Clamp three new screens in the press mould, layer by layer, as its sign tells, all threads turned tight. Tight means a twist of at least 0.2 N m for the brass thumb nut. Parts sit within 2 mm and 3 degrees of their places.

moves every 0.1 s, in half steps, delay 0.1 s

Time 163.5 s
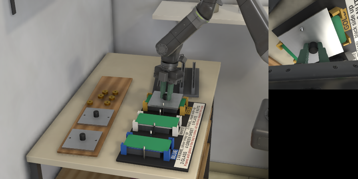C528 R529721654491599490577501436021e578586630

R502500499500500500500
hold
R500500500500500500519
hold
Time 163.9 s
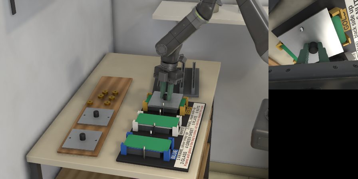C528 R529721654492599490577500437021e577586630

R502500499
hold
hold
hold
R502498499
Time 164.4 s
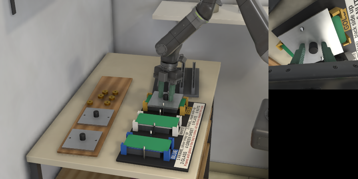C528 R529721654491599490577500437040e577586630

R502488499
R500476500501502502510
R492464496500506500500
R479460494499510498500
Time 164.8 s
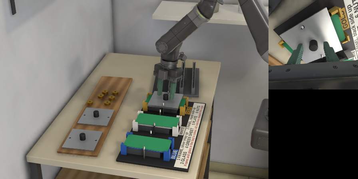C528 R529718654491599490576501435050e579585629

R460470490500518497500
R443482485502524496500
R432494482502530496500
R425502480500534497500
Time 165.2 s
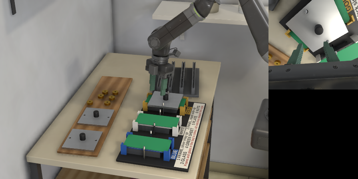C528 R519712652492599492566499425050e579584626

R425506480500536497500
R425506480502536496500
R425506480500534494500
R424506481500534494500
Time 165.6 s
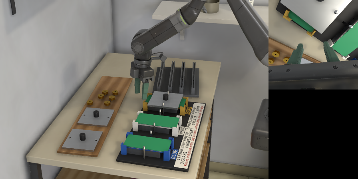C528 R502713647494600495543498410050e569591623

R424506481502534496500
R425506480502536496500
R425506480502536496500
R425506482502534496500
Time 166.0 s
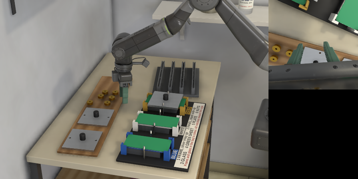C528 R485715643497600497518497402050e559601620

R425506482502534499500
R426506481502534499500
R432504482502532499500
R440504485502528499500
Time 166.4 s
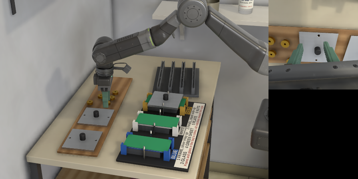C528 R468717639499600499492499400050e549614617

R457502489502520499500
R475502492501514502500
R490500498
hold
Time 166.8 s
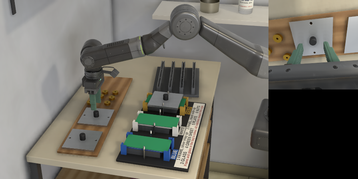C528 R459718637500600500478500403050e543624615

hold
R503498500
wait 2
R501498502
R503498503
hold
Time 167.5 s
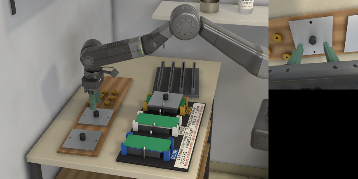C528 R459717637499600500478500402050e543624615

hold
hold
R501512502
R501526502499500498500
R501540502
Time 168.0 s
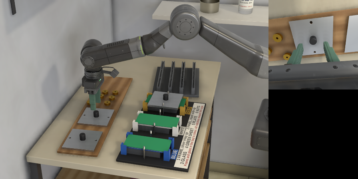C528 R459718637499600500478500402050e543625616

R503544500
R503534500
R503520500
hold
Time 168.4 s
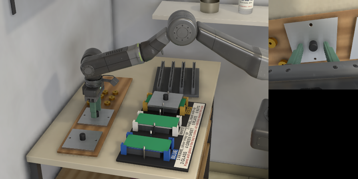C528 R459727637500600499478500402050e541630616

R503500500
hold
hold
R501498502500500500460
R501498502500500500460
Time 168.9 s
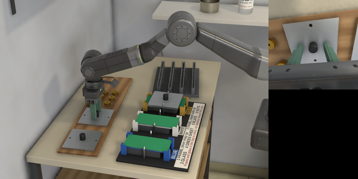C528 R459728637500600500478500402050e540630616

R503498500500500500460
R503498500500500500460
R503498500501500502476
hold
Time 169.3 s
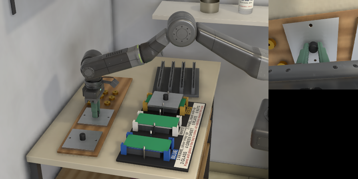C528 R459728637500600500478500402021e540631616

R503492500500500500500
R503480500
R509464498500494500500
R522452495500488500500
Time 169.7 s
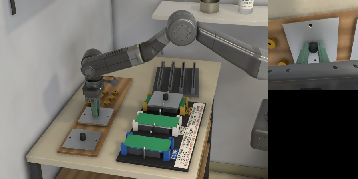C528 R459726637500600500478500402021e541629616

R536454490500480500500
R548466486500470500500
R557476483500466500500
R560480481500464500500
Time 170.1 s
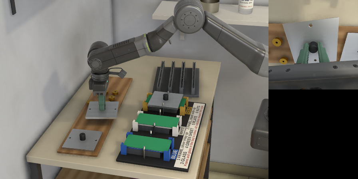C528 R467719634500600500497500400021e546618614

R560480481500464500500
R558480482500464500500
R560480484500464500500
R560480484500464500500
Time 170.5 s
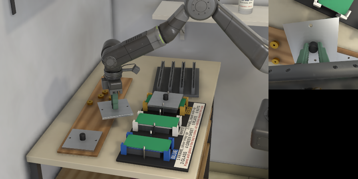C528 R480715630500600500524500403021e554606612

R558480482500464500500
R560480481500464500500
R560480481499464498500
R558480482499464498500
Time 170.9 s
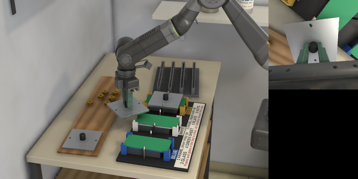C528 R493711626500600500550500413021e563596610

R558482482500464500500
R558480482500464500500
R558480482500464500500
R560480484500464500500
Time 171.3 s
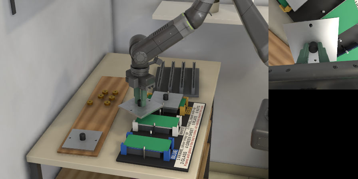C528 R505708622500600500572500431021e572588608

R557484483500464500500
R554488483500464500500
R544502487500466500500
R529522491502466499500
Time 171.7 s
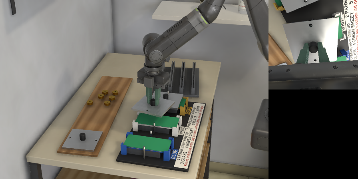C528 R517706618500600500588500453021e580582606

R515532496502472499500
R507528499500480500500
R504516502498490501500
R503504500500496500500
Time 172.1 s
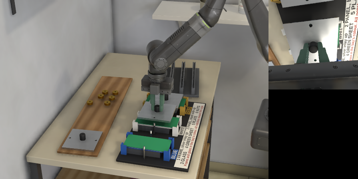C528 R519712617500600500596500470021e579583605

hold
hold
R501496502
R501500502
R501506502498500501500
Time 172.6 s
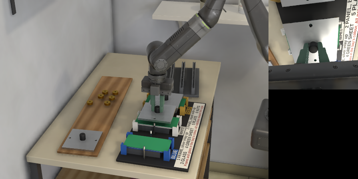C528 R519713617500600500596500471021e578583605

R502512499
R503512500
R503512500
R501514502
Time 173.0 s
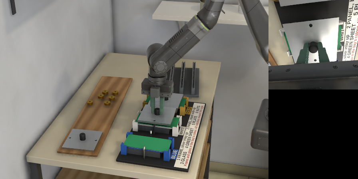C528 R519715617500600500596500471021e576585605

R501516502
R503516500
R503510500
hold
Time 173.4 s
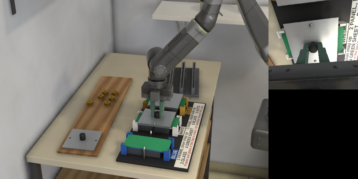C528 R519719618500600500596500471021e574586605

hold
hold
R503500500500500500519
hold
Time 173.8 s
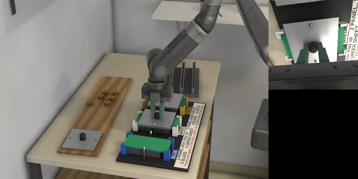C528 R519720617500600500596500471021e573587605

hold
hold
hold
hold
R502492499
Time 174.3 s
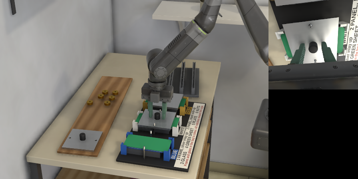C528 R519720617500600500596500471040e573587605

R502480499
R496468498498504501510
R486460496500508500500
R469464492500514500500
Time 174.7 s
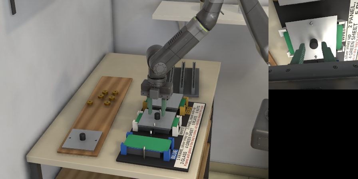C528 R518715617500600500595500469040e575585605

R451476486500524500500
R438492482500530500500
R429502479500534500500
R425506477500536500500
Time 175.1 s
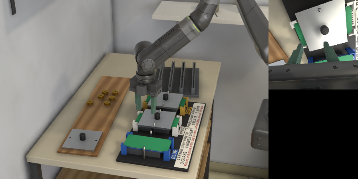C528 R507711614500600500588500452050e573587604

R425506477500536500500
R427506478500536500500
R427506478500536500500
R427506478500536500500
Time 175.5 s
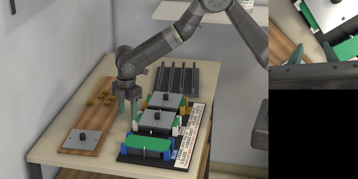C528 R490713609501600500571499430050e563596601

R427506478500536500500
R427506478500536500500
R427506478500536500500
R427506478500536500500
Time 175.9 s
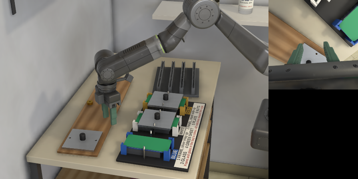C528 R473715604502600500549499413050e553608598

R427506478501536502500
R429506479500534503500
R436506481500532503500
R450504485500526503500
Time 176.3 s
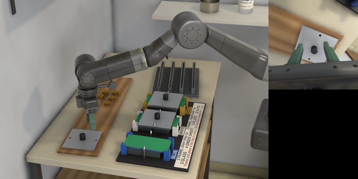C528 R457717599502600500524500403050e544624595

R467502489500518503500
R483500496500510503500
R494498500
hold
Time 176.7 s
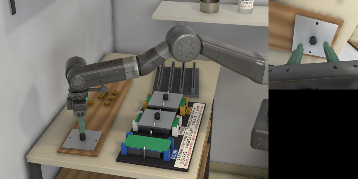C528 R450717597501600500512500401050e540635594

hold
R501512502
R501528502
R503542503
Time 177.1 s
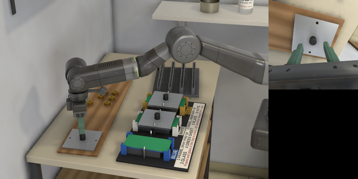C528 R450720596500600500512500401050e539636594

R503544503
R503534500
R503520500
hold
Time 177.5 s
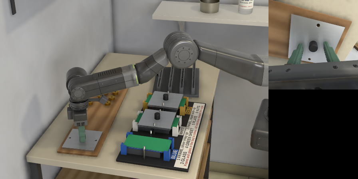C528 R450728597500600500512500401050e538640594

hold
hold
R503498500498500501460
R503498500498500501460
R501498502500500500460
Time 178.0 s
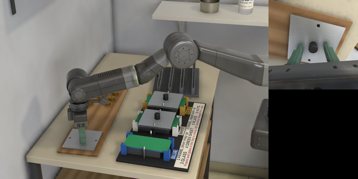C528 R450729597500600500512500401050e538640594

hold
hold
R504498502501500502469
hold
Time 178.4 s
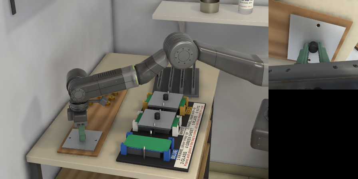C528 R449729597500600500512500401021e538641594

R503498500500500500500
R503490500
R503478500
R512462498500494500500
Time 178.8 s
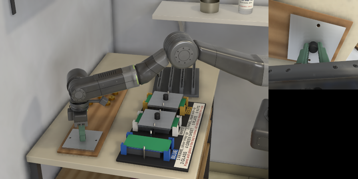C528 R450729597500600500512500401021e538640594

R523452496500486500500
R536454490500478500500
R549466487500470500500
R556476486500466500500
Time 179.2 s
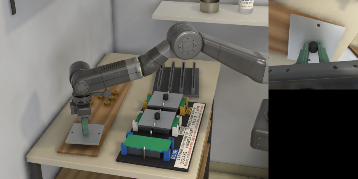C528 R454721595500600500522500402021e542630593

R558478485500464500500
R558480485500464500500
R558480485500464500500
R558480485500464500500
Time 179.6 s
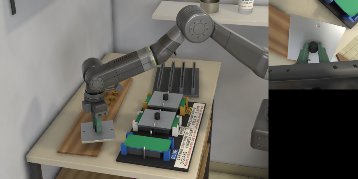C528 R466717592500600500547500412021e549616592

R560478484500464500500
R561480485500464500500
R559480486500464500500
R558480485499464498500
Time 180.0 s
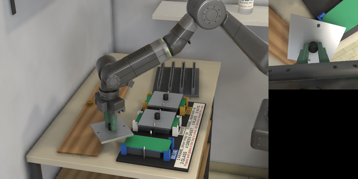C528 R479713589499600500570501428021e558605590

R558480485499464498500
R558480485500464500500
R558480485500464500500
R558480485500464500500
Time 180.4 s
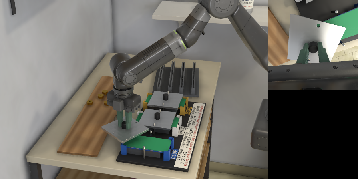C528 R491710585500600500587500450021e566596589

R559480486500464500500
R556482486500464500500
R552488487500464500500
R542504491500466500500
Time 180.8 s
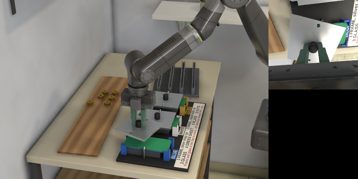C528 R503706582500600500597500476021e575588588

R526524494500468500500
R513532497500472500500
R506526500500480500500
R504514502500490500500
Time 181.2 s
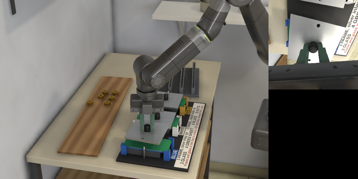C528 R509711580500600500600500501021e576588586

hold
hold
R501496502
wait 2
R503504500500498500500
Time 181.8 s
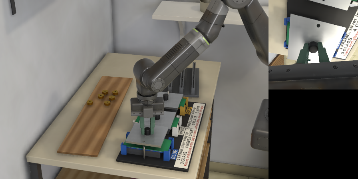C528 R509713580500600500600500505021e575589586

R504510499
R504512499
R503512500
R501514502
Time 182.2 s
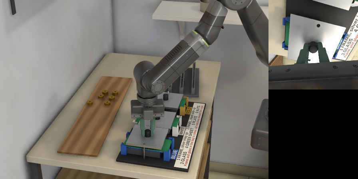C528 R509715580500600500600500506021e574590586

R501516502
R503514500
R503512500
hold
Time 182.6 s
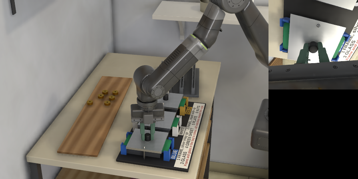C528 R509719580500600500600500506021e571592585

hold
R501498502
hold
R501500502500500500513
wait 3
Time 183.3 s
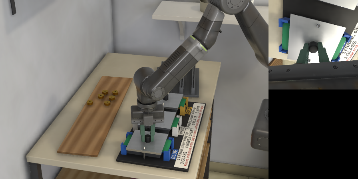C528 R509720580500600500600500506021e571593585

hold
R504498502
R504494502
R501482502
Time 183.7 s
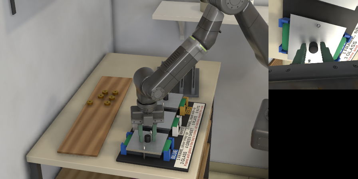C528 R509721580500600500600500506034e571593585

R500470506500500500508
R492464522
R481464542500498500500
R469478568
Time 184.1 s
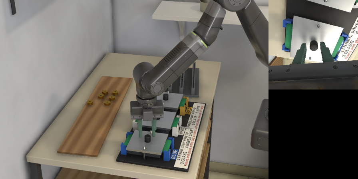C528 R508715582500600500600500506034e573590587

R459496587500498500500
R455506596500498500500
R455508598
R455508598500498500500
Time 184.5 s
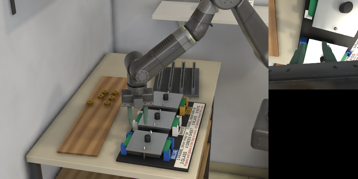C528 R500714599501600500600499508042e568592596

R455508598
R454506597501498502500
R454506597501496502500
R456506597
